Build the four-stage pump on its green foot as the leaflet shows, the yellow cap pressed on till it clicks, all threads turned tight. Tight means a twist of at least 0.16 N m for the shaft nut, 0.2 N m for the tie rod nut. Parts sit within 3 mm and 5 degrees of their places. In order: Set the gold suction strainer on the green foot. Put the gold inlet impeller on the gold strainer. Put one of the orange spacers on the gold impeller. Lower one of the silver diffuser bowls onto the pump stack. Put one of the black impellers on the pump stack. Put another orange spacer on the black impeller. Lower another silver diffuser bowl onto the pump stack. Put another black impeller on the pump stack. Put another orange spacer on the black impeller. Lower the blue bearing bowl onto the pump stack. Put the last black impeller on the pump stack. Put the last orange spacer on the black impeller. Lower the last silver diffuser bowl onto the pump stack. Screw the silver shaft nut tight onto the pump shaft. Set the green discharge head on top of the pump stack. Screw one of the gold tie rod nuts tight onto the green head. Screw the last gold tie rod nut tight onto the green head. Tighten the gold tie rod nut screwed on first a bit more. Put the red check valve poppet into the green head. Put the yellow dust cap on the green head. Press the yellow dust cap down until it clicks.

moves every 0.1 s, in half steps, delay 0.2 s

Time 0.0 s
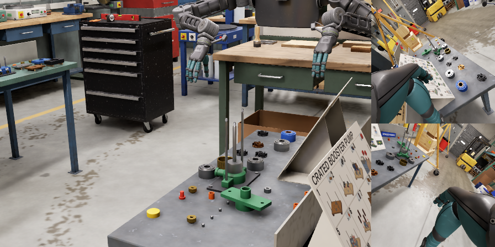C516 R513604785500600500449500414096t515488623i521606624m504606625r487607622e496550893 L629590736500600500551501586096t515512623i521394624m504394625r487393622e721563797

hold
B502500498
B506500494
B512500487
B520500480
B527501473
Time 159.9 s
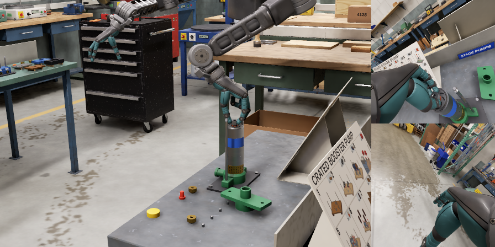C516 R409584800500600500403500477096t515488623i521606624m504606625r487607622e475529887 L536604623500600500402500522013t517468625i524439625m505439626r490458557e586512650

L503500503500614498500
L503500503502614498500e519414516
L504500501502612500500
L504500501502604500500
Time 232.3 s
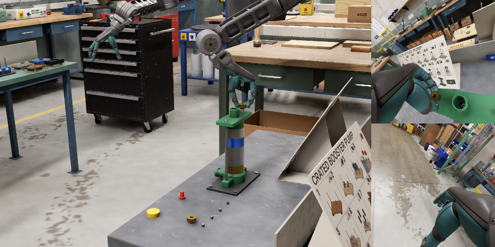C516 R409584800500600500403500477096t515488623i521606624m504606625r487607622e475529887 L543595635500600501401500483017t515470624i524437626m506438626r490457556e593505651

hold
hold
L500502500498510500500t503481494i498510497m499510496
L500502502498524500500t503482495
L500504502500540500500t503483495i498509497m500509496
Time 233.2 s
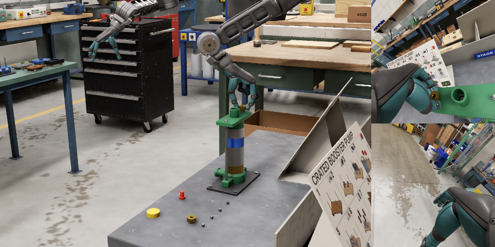C516 R410584800500600500403500477096t515488623i521606624m504606625r487607622e475529887 L543596635500600500400500508018t516471624i523437625m506438625r490457556e593504651

L500502500500612500500
L500502500500610500500
L500502500500612500500
L500502500500612500500
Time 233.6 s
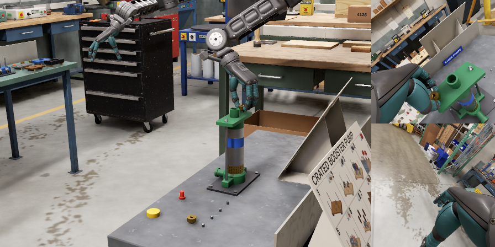C516 R409584800500600500403500477096t515488623i521606624m504606625r487607622e475529887 L543596635500600500430500571018t515471624i524438625m505438625r490457556e601498654

L502502502500604500500e540440533
L502502502500568500500
L502502502500528500500
L500502502500506500500
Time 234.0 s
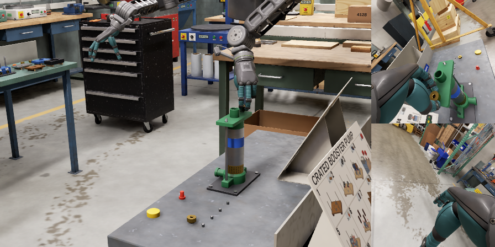C516 R410584800500600500403500477096t515488623i521606624m504606625r487607622e475529887 L543596635500600500498500600018t515471624i524438625m505438625r490457556e609485659

hold
Lt501488497i499506498m500505498
L500502500500496500500t500496499i500502499m500502499
L500502500500486500500t500501500i500499500m500499500
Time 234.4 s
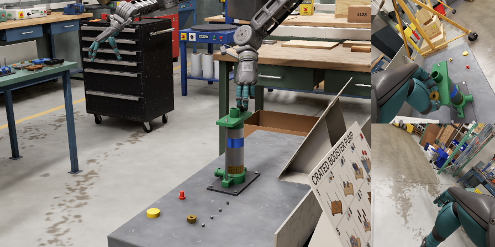C516 R410584800500600500403500477096t515488623i521606624m504606625r487607622e475528887 L543596635500600500511500599018t515471624i524438625m505438625r490457556e610484661

L500502500500450502500t500503500i500497500m500497500
L498502500500414502500t500505500i500495500m500495500
L498502500500392500500m500496500
L498500500500388498500t500501500i500497500m500496500r500501502
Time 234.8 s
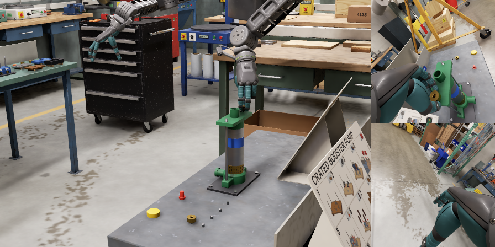C516 R410584800500600500403500477096t515488623i521606624m504606625r487607622e475528887 L543596635499600500488500599023t515473624i524435625m506436625r490457556e609486659

L500500500500388498500r500501505
L498500500500388500500i499499500r500502506
L498500500500388500500m501500500r500502506
L500498500500388500500r500501505
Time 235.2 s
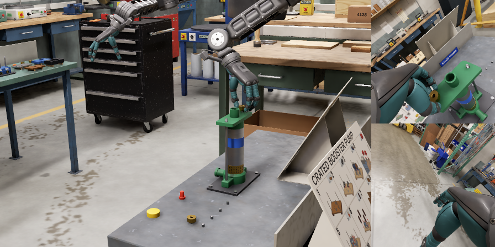C516 R409584800500600500403500477096t515488623i521606624m504606625r487607622e475528887 L543597635500600500422500563029t515475624i524431625m506431625r490458559e600497653

L500500500502388500500
L500500498502388500500r500500502
L500500498500388500500
L500500500500390498500
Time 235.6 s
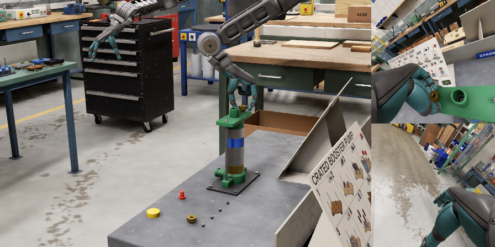C516 R409584800500600500403500477096t515488623i521606624m504606625r487607622e475528887 L543597635499600500401499488029t515475624i524431625m506431625r490460565e593504651

L502500500500390500500e512498501
L502500500502388500500
L502498500500388502500
L500498500500390500500
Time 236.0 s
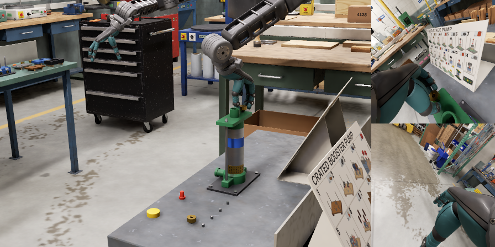C516 R409584800500600500403500477096t515488623i521606624m504606625r487607622e475529887 L543597635500600499438499421029t515475624i524431625m507431625r490460566e592505651

L500500500500390500500e549470519
L502502500502388502500
L502500500502388502500
L504502501500388500500
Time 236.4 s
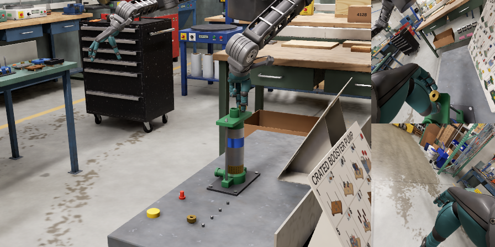C516 R409584800500600500403500477096t515488623i521606624m504606625r487607622e475529887 L543596635500600500512500401029t515475624i524431625m507431625r490460566e599500653

L502500502500390500500e559458537
L501500504500396502500
L502500502500432502500
L502500502
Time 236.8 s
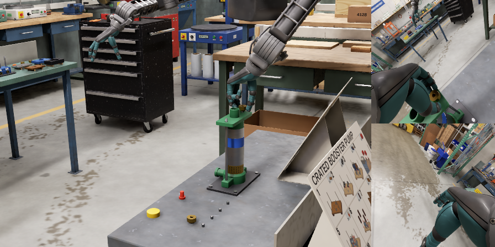C516 R409584800500600500403500477096t515488623i521606624m504606625r487607622e475529887 L543596635500600500579500438029t515475624i524431625m507431625r490460566e611492659

hold
hold
hold
L500500500500500500500
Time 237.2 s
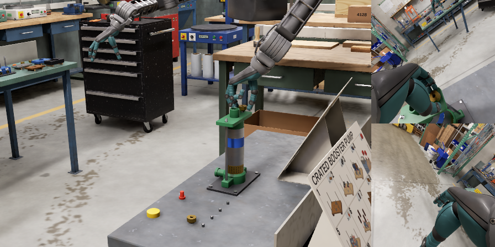C516 R409584800500600500403500477096t515488623i521606624m504606625r487607622e475529887 L543596635500600500590500456029t515475624i524431625m507431625r490460566e615488662

Lt500496500i500504500m500505500
L500500500500502500500
L500500500500504500500t500496500i500504500m500505500
L500500500500506500500t500496500i500504500m500505500
L500500500500518500500t500501500i500504500m500501500
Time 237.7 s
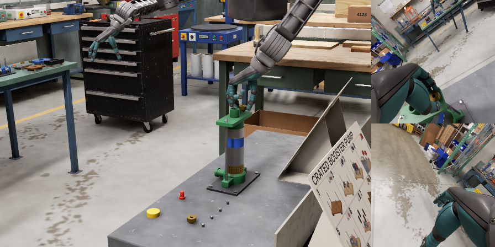C516 R409584800500600500403500477096t515488623i521606624m504606625r487607622e475529887 L543596635500600500589500455022t515472624i524434625m507435625r490460566e615488662

L500500500500538500500t500499500i500501500m500501499
L500502500500564500500t500493498i500502499m500504498r500500499
L500502500500590500500t501487496i499504498m499507497r500500497
L498500500500608500500t501483495i499507498m499508497e446546466
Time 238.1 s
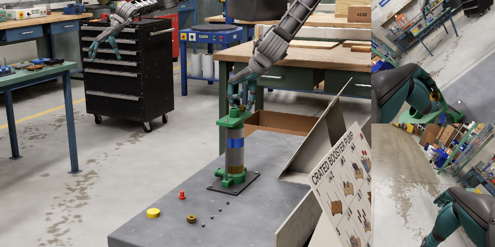C516 R409584800500600500403500477096t515488623i521606624m504606625r487607622e475529887 L543596635500600500579500439021t515472625i524436626m507436625r490460566e613490661

L498500502500616500500t501485496r500500497
L498500502498616500500i499507498m500508497r500500497
L500500502498616498500
L500500502500616498500r500500497
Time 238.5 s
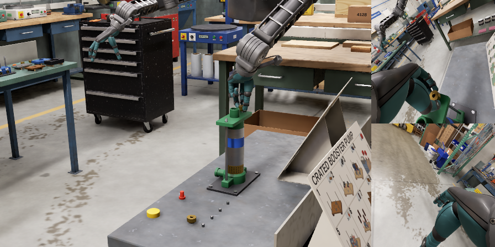C516 R410584800500600500403500477096t515488623i521606624m504606625r487607622e475529887 L543596635499600500516500401018t516470624i524437625m506438625r490460562e603498655

L500500502500616498500
L500500502500616500500t500485495r500499497
L500500502498616500500
L500500502498616500500
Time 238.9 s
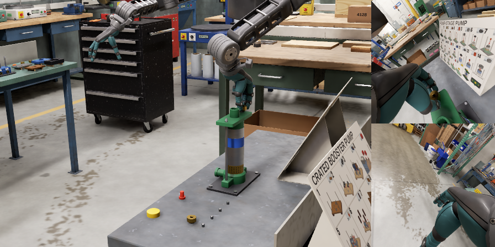C516 R409584800500600500403500477096t515488623i521606624m504606625r487607622e475529887 L543597635499600500440500420018t516471624i524437625m506438625r490460559e594504651

L500500502498616500500r500499499
L500500500500616500500
L500500500500616500500e523486505
L500500500498616500500t499485496m500507498r500499499
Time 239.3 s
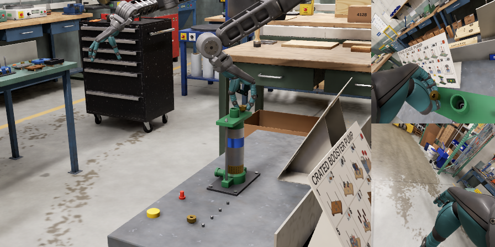C516 R409584800500600500403500477096t515488623i521606624m504606625r487607622e475529887 L543597635499600500402499479018t516470624i524437625m506438625r490459557e592505651

L500500500498616500500
L502500500500616500500
L502500500500614500500
L502500500500614500500e550442531
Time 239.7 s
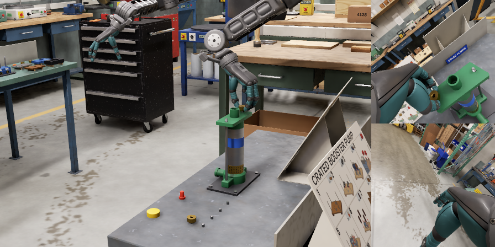C516 R409584800500600500403500477096t515488623i521606624m504606625r487607622e475529887 L543597635500600500424500565018t515470624i524437625m506437626r490457556e598500653

L500500500500616500500
L502500500500592500500
L502500500500548500500
hold
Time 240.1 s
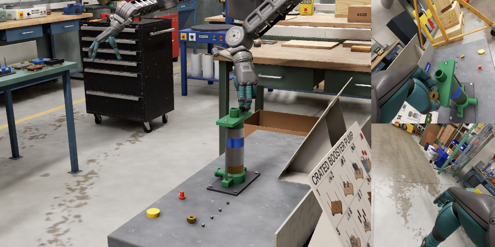C516 R410584800500600500403500477096t515488623i521606624m504606625r487607622e475529887 L543597635500600500495500600018t515470624i524437625m506437626r490457556e608488658

hold
Lt499489496i499506498m500507497
L500500500t500494498i499503499m500503498
L500500500500494500500t500499500i500500501m500500501
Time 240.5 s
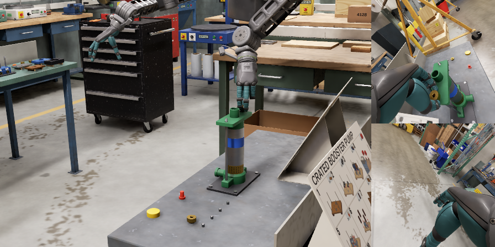C516 R409584800500600500403500477096t515488623i521606624m504606625r487607622e475529887 L543597635500600500507500600018t515470624i524436625m506437626r490457556e610484660

L500500500500470502500t500502500i500498500m500498500
L498500500500430502500t500504500i500496500m500496500
L498500500500400500500t500504500i500496499m500496499
L498500500502390500500i500498500m500497500
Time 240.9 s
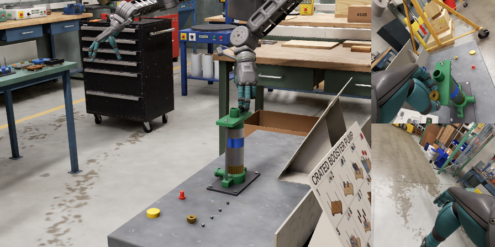C516 R410584800500600500403500477096t515488623i521606624m504606625r487607622e475529887 L543597635499600499493501600022t515472624i524435625m506435626r490457556e609486659

L500500500500388500500i500499500m500497500r500502504
L500500500500386498500r500503506
L498500500500386498500m500499500r500502507
L498500500500388500500r500500506
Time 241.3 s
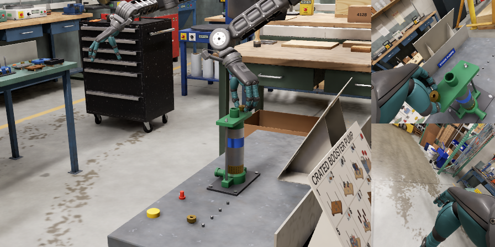C516 R410584800500600500403500477096t515488623i521606624m504606625r487607622e475529887 L543597635499600499425500567029t515475624i524432625m506431626r490459558e601497654

L500500498500388500500
L500500500502388500500
L500500500502388500500r500500501
L500500500500390500500
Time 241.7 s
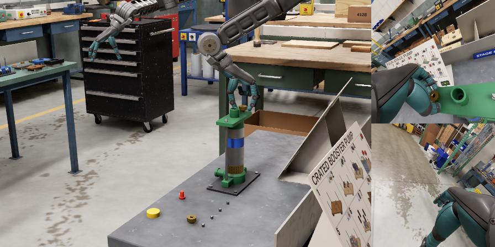C516 R409584800500600500403500477096t515488623i521606624m504606625r487607622e475529887 L543597635499600499400499503030t515475624i524431625m506430626r490460565e593504651

L502500498500390500500
L502500498500388500500
Re500498500 L502500500502388500500e529486508
L502500500502388500500
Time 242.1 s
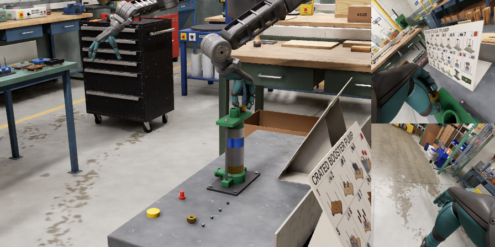C516 R409584800500600500403500477096t515488623i521606624m504606625r487607622e475529887 L543597635500600499434499425030t515475624i524431625m506430626r490460566e592505651

L500500500500390502500
L502500500500390500500
L502500502500388502500e558462527
L502500502500388502500
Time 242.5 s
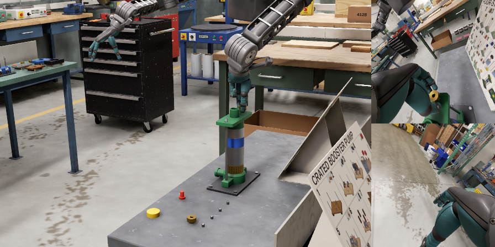C516 R409584800500600500403500477096t515488623i521606624m504606625r487607622e475528887 L543597635500600500507500400030t515475624i524431625m506430626r490460566e599501653

L502500502500388502500
L502500502500390500500
L502500502500412502500e542470532
L502500502500454502500
